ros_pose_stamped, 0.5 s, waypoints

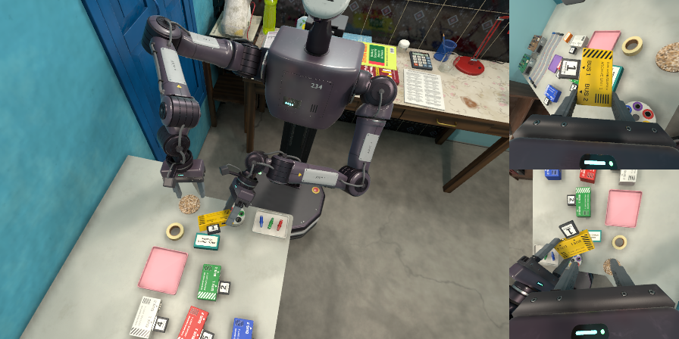R 553 -231 255, 16 13 -98, 33 -94 -7, 60. L 542 -121 145, 72 -22 -66, -67 -48 -57, 60. Camera 875 63 1004, -52 -16 -84, -33 94 3
right_pose: {position: {x: 0.5533, y: -0.2307, z: 0.2546}, orientation: {x: -0.981, y: -0.164, z: -0.092, w: 0.052}}
right_gripper: {position: 0.0602}
left_pose: {position: {x: 0.5416, y: -0.1214, z: 0.1449}, orientation: {x: -0.763, y: 0.500, z: -0.395, w: 0.113}}
left_gripper: {position: 0.0602}

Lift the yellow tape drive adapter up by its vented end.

right_pose: {position: {x: 0.5545, y: -0.2112, z: 0.2453}, orientation: {x: -0.981, y: -0.165, z: -0.092, w: 0.052}}
left_pose: {position: {x: 0.5076, y: -0.1566, z: 0.1516}, orientation: {x: -0.672, y: 0.612, z: -0.397, w: 0.128}}
left_gripper: {position: 0.0502}
